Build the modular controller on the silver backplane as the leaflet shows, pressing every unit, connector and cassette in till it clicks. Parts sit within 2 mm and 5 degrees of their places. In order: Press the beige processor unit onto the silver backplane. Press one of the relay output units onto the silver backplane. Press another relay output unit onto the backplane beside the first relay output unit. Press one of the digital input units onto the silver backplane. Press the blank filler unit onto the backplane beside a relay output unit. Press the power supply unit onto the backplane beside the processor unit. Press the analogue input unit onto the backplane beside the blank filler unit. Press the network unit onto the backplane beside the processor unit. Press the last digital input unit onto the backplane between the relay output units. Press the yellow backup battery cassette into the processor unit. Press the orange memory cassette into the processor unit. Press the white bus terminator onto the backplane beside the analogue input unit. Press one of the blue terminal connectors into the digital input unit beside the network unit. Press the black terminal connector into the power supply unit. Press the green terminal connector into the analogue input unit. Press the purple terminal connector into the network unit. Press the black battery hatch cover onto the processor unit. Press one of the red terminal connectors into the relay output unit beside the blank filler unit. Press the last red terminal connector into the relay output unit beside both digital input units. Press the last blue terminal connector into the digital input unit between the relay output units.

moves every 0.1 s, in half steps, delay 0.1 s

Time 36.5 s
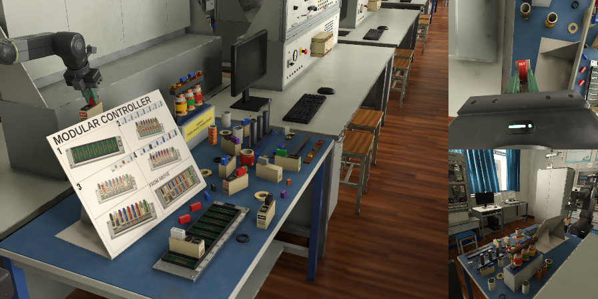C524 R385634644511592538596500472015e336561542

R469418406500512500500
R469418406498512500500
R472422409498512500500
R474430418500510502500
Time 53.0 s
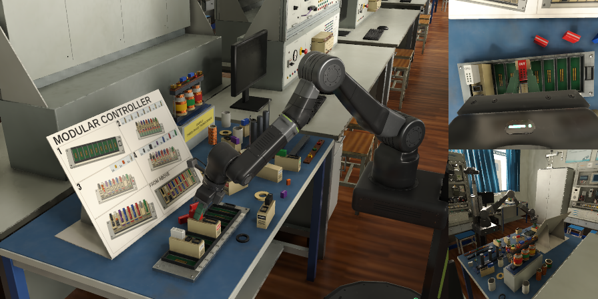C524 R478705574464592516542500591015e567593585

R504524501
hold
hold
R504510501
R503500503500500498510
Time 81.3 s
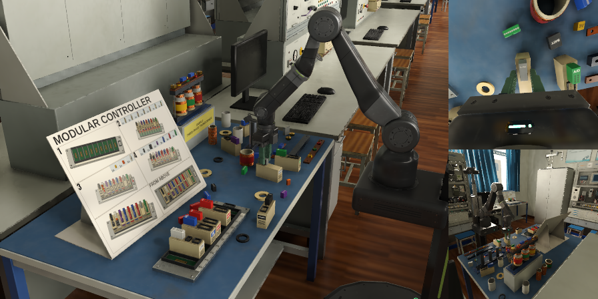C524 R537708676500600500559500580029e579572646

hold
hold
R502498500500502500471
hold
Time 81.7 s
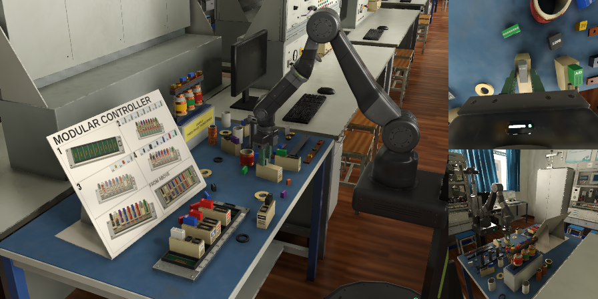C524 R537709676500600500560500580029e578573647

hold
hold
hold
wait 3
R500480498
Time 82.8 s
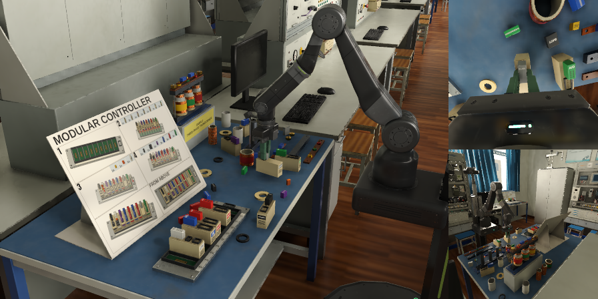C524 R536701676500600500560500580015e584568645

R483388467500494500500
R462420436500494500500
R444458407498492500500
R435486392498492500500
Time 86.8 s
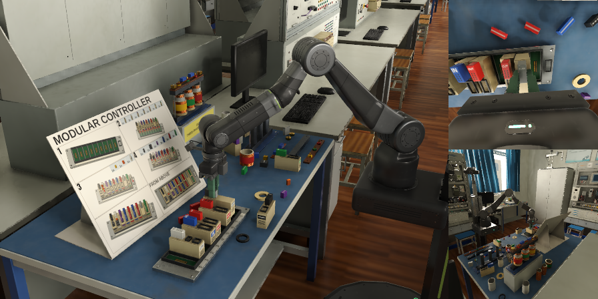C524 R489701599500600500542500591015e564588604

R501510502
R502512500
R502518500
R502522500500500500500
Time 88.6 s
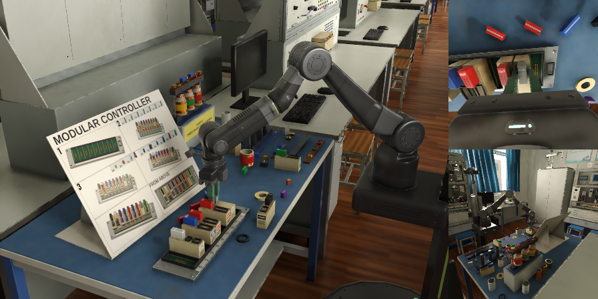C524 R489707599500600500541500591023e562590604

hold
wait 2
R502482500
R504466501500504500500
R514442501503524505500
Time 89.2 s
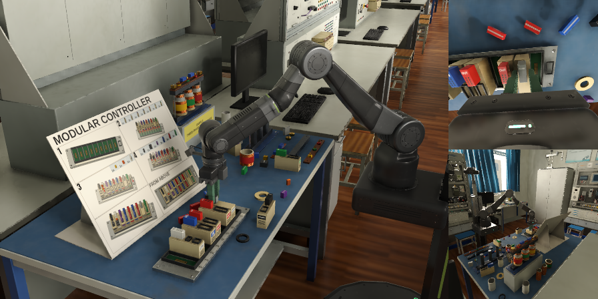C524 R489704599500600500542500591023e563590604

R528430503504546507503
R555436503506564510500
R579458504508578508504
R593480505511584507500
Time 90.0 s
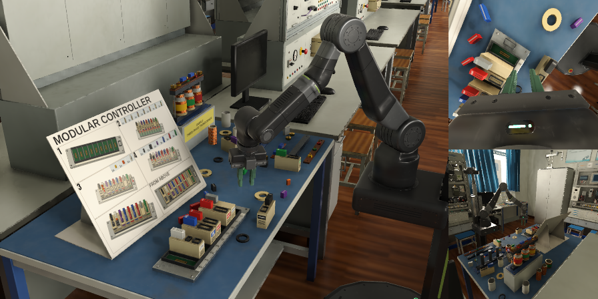C524 R518692601498599516599500514030e584570602

R581526505511572498500
R559520504509552498500
R536514502505530497500
R518506502502516499500
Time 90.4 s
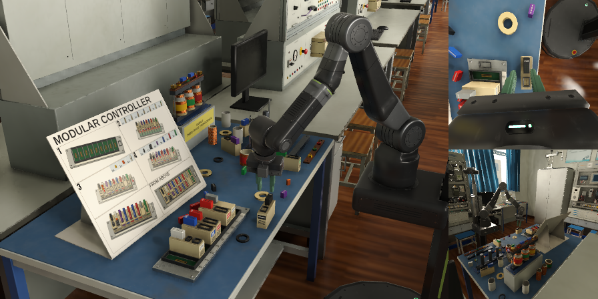C524 R533697601507597523595500469030e587569599

R510502502500508500500
hold
hold
R500500502500500500500
hold
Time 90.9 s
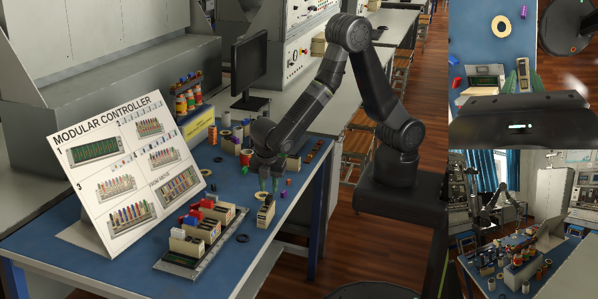C524 R534698601508597522593500464030e587569599

hold
R502498500
hold
R502506500
R500516502
R500524502
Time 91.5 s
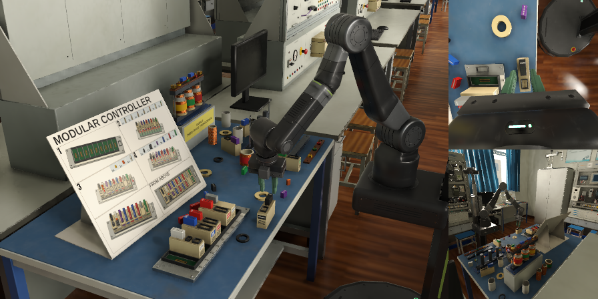C524 R534698601509597523593500464030e586570599

R500526502
R501526502
R502524500
R504524501
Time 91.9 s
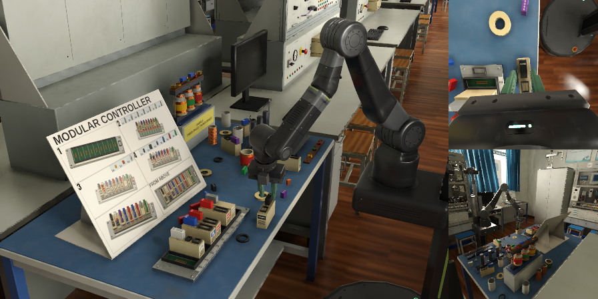C524 R534704601509597523593500464030e583573597

R502520500
R502512500
hold
hold
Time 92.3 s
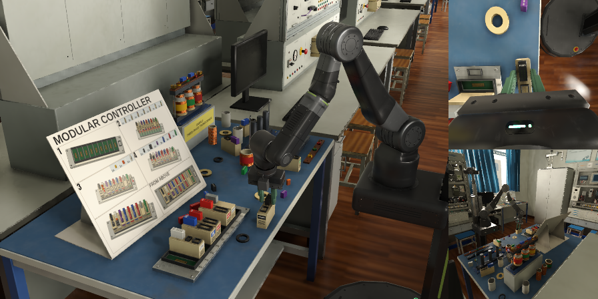C524 R534708601509597523593500464030e580575596

R501498502500500500470
hold
hold
R502498500
hold
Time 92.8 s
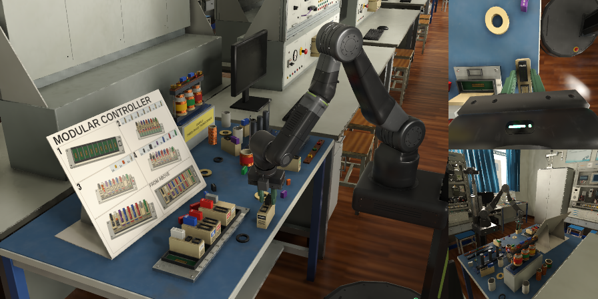C524 R534708602509597523593500464030e580575596

hold
hold
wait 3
R502480500
R502458500
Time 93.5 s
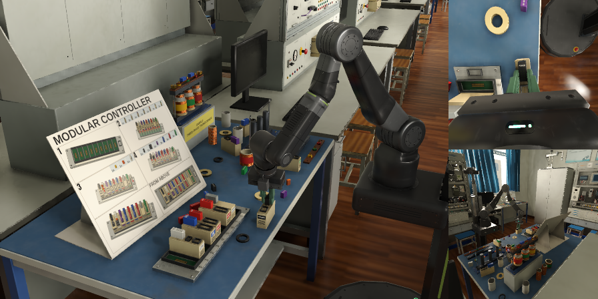C524 R534708601509597523593500464015e580575596

R502422500
R498392500500498500500
R486378489500484500500
R471386475500470500500
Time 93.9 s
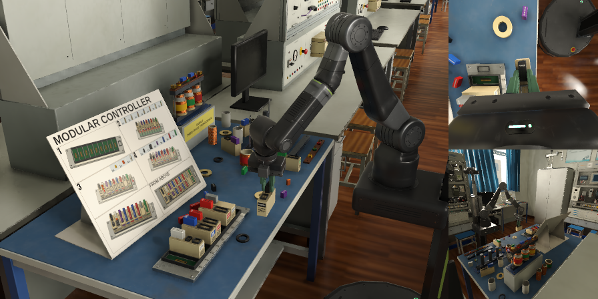C524 R534694601509597523594500465015e589568600

R440420449500456500500
R414460428500446500500
R400488417500442500500
R399496415500440502500
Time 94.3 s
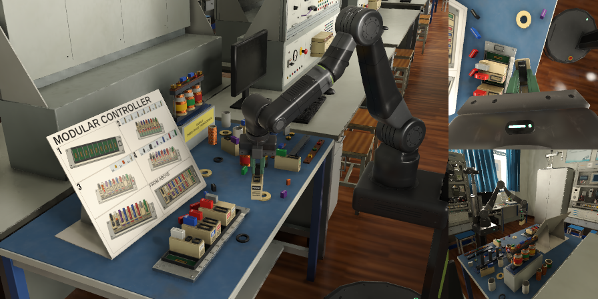C524 R521676591502597524600500495015e592566599

R399500415500440502500
R399504415500442502500
R399508413498442501500
R399510413498440501500
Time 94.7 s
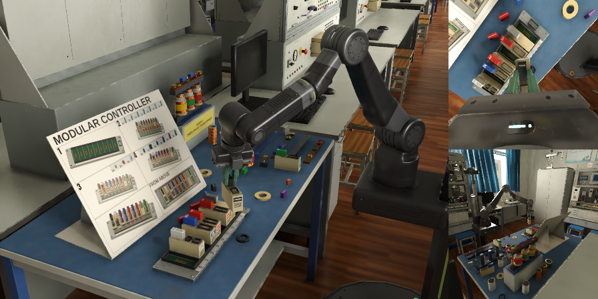C524 R502676575493597524595499533015e581578589

R401512413500440502500
R401514413500442502500
R405516414500444502500
R413518422498448501500
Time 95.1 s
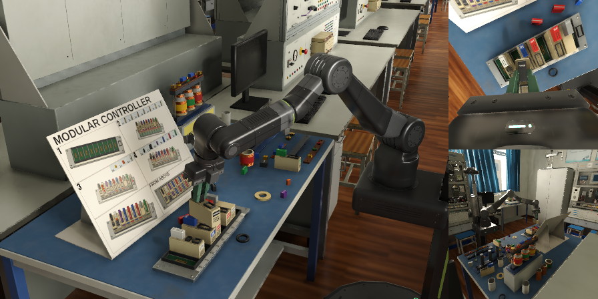C524 R480679556484597518572499570015e569596579

R439514445498462501500
R464508469500476502500
R483500486500488502500
R492500492500494500500
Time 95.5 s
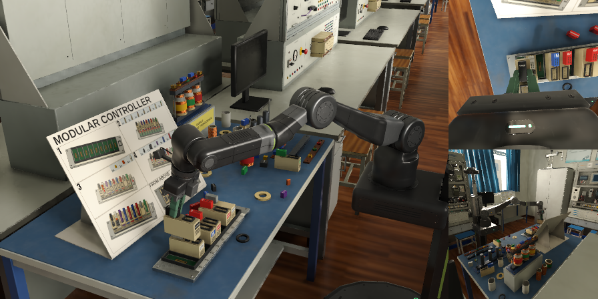C524 R463683541478597511544500590015e561616572

hold
hold
hold
hold
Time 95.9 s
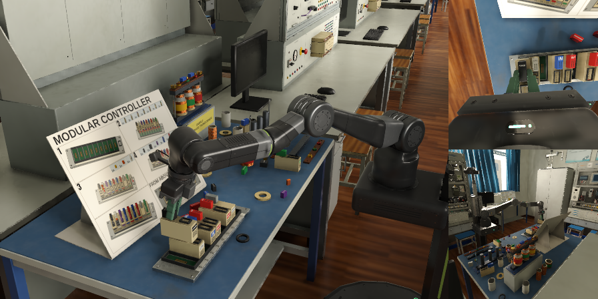C524 R462684540478597511542499591015e559621571

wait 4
R504504501
R504516501
R503534503
R503548503
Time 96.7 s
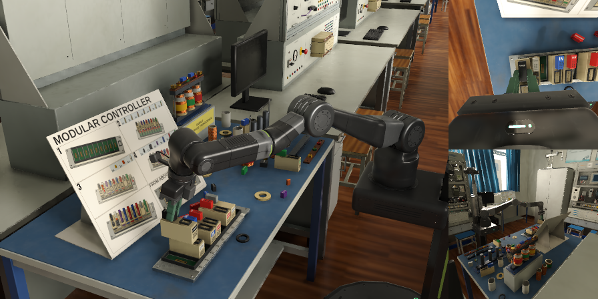C524 R462685540478597511542500591015e559621571

R503558503
R506556501
R506542501
R504524501
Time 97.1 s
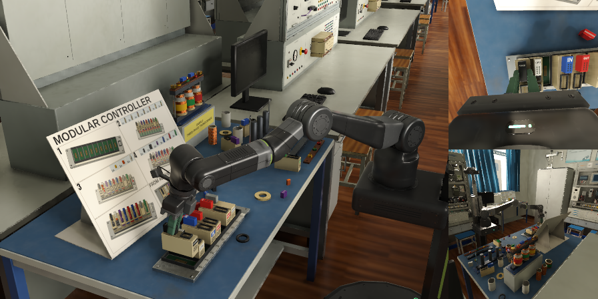C524 R462698540478597511542499591015e558624571

R502514500
R504510501
R504510501
R504510501
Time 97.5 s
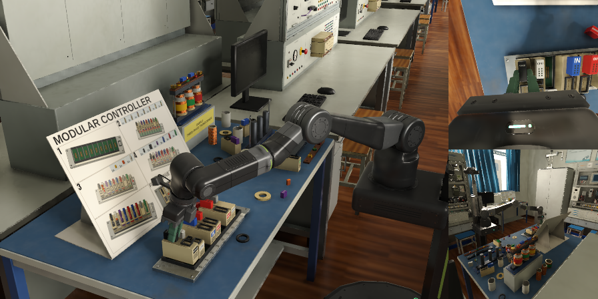C524 R462702540478597511542499591015e558626570

R503516503
R503520503
R503516503
R503520503500500500500
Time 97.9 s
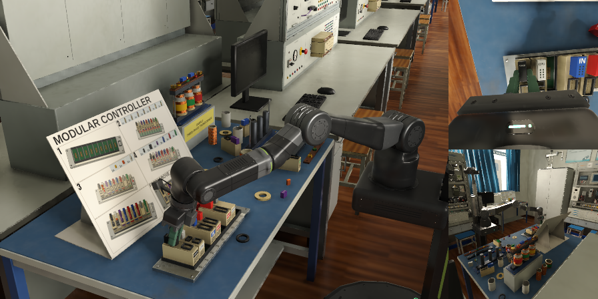C524 R462705540478597510542500591015e558627570

R503520503
hold
hold
R503510503
R503502503500500500510
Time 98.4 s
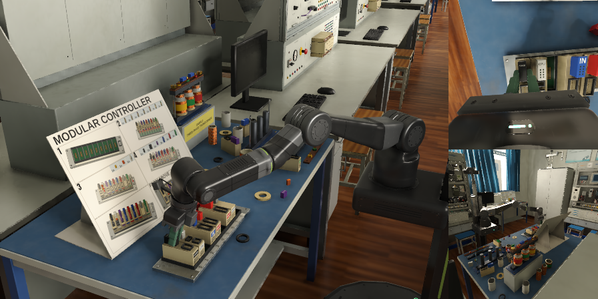C524 R462705540478597510542500591015e558628570

R503498503500500500508
hold
hold
hold
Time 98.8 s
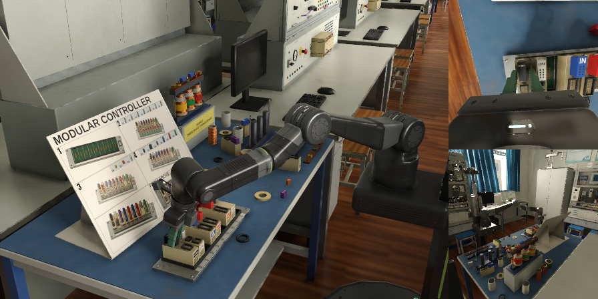C524 R462706540478597510542500591023e558627570

hold
hold
R502498500
hold
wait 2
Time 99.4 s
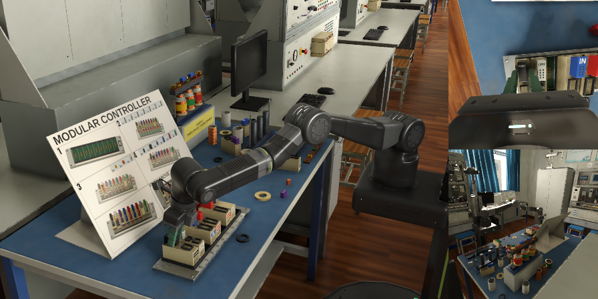C524 R462706540478597510542500591023e558627570

R503482503
R505462505
R514434518
R526420537499500498500
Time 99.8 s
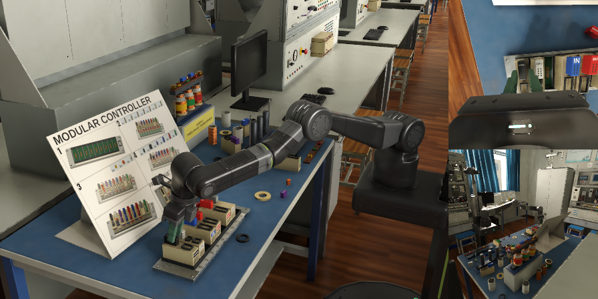C524 R462701541478597510542500591024e558624571

R543430570499500496500
R558464594499500496500
R566488606499500496500
R568496606499498496500
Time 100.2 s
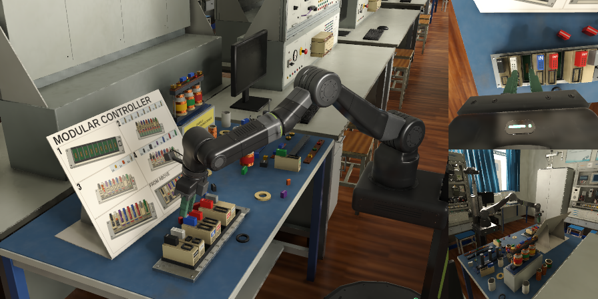C524 R472690557480598509542500591023e564602580

R568500606499498494500
R568500606497500493503
R567500608
R567498608499500496500
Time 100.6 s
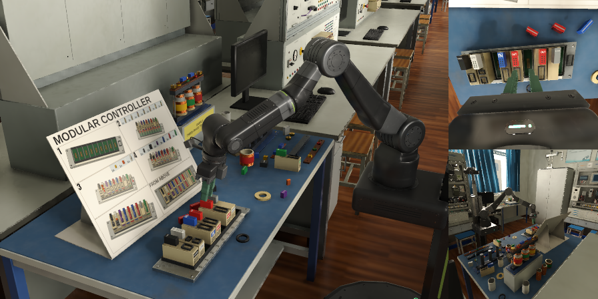C524 R486690580484598507541501591023e571585592

R565498608499500494500
R565500608499500494500
R567502608499500496500
R568502606499500496500
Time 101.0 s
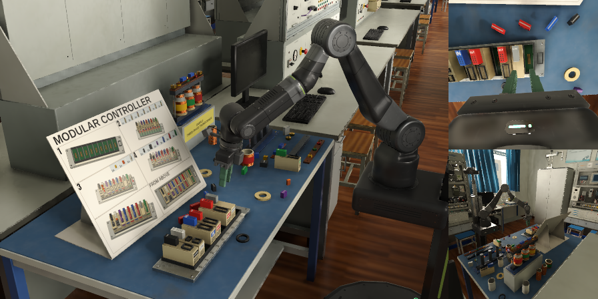C524 R500690603487599506541500591026e578574604

R568502606499500496500
R565502608499498496500
R565504608499498496500
R566506606499500496500
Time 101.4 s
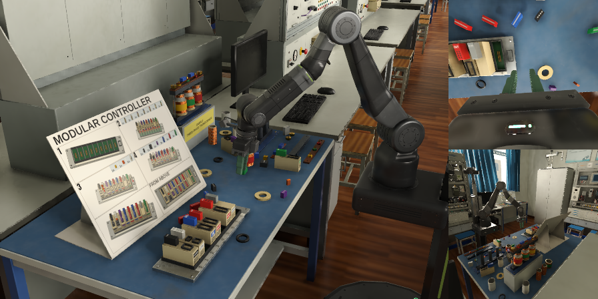C524 R514691625490599504540501592026e584567616

R568506606499500494500
R567506608499500494500
R567508608499500496500
R565508608499500496503
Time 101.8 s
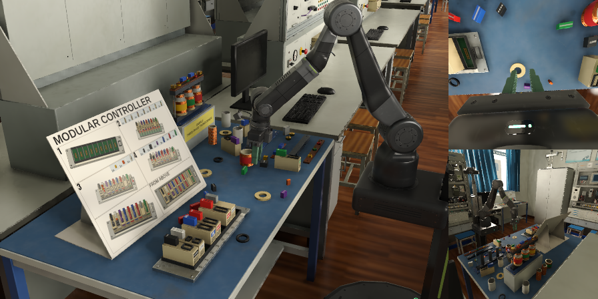C524 R528693648493600503540500592026e588564628

R566508606499500496500
R566510606499500496500
R566512606499500496500
R566514606499498494500
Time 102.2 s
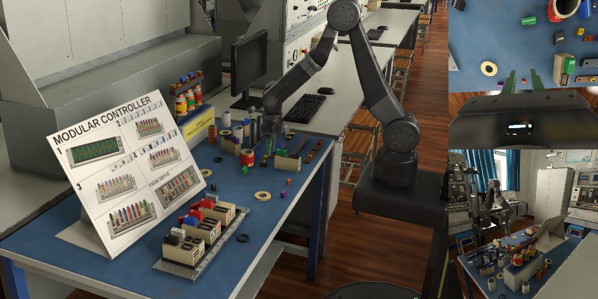C524 R542695671496600501539501592029e592562640

R563512601
R557512591501500496500
R540508565501500496500
R524504538
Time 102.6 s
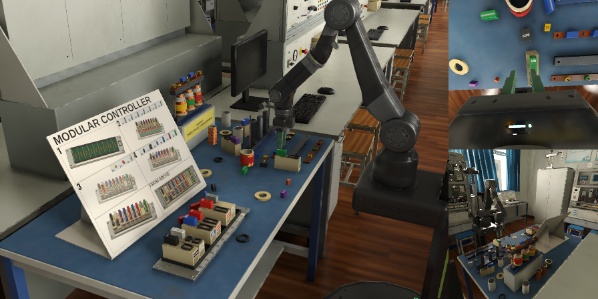C524 R553698689498600500539501592029e594564652

R512502519
R506500508
hold
hold
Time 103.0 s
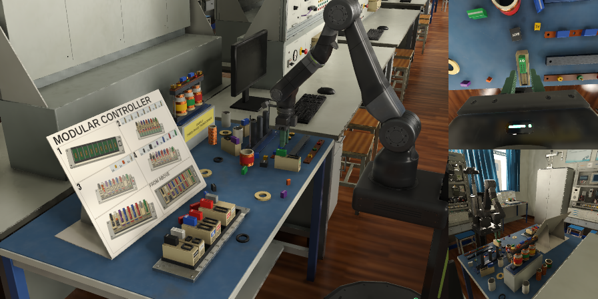C524 R556698695500600500539500592029e594564656

hold
hold
hold
R500500498
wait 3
R500506498
R500516498
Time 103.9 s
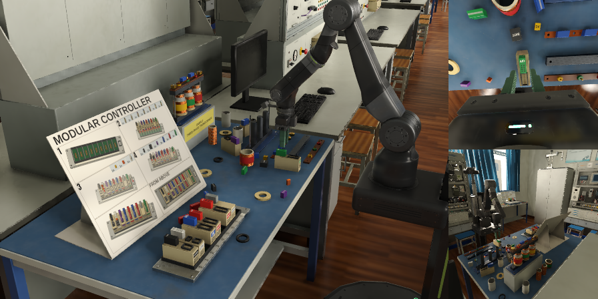C524 R556699695500600500539500592029e594565656

R500524498
R500526498
R500526498
R502524499
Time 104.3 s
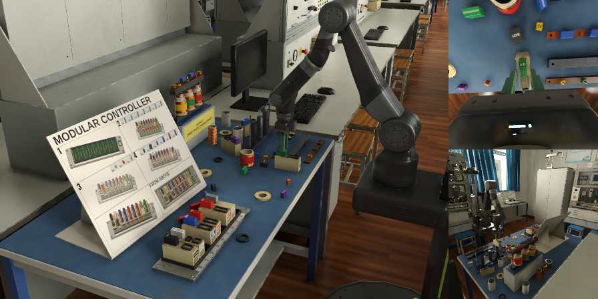C524 R556703695500600500539500592029e591567657

R502522499
R502520499
R502512499
hold
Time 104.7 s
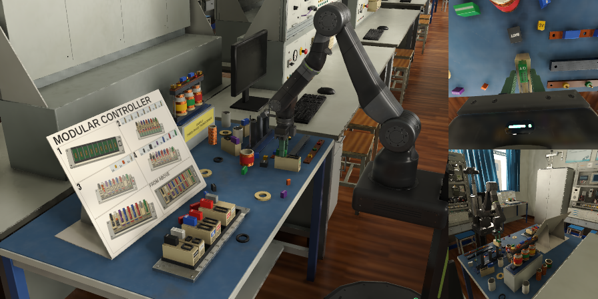C524 R556709695500600500539500592029e587570659

hold
R500498500500500500471
hold
hold
R502500499
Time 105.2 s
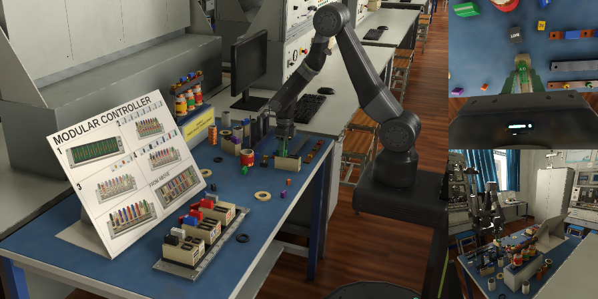C524 R556709695500600500539500592029e587570659

hold
hold
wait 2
R502484499
R502464499
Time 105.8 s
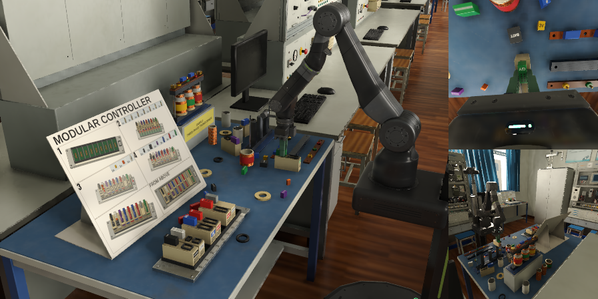C524 R556709695500600500539500592015e587570659

R500432498
R500404498
R496386491
R487388478
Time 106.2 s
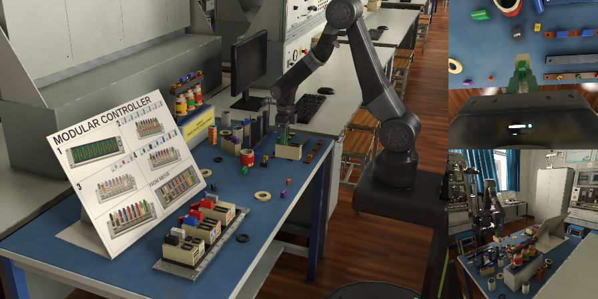C524 R556693695500600500539500592015e596563655

R466414451
R446446424
R434474406
R431492402498502500500
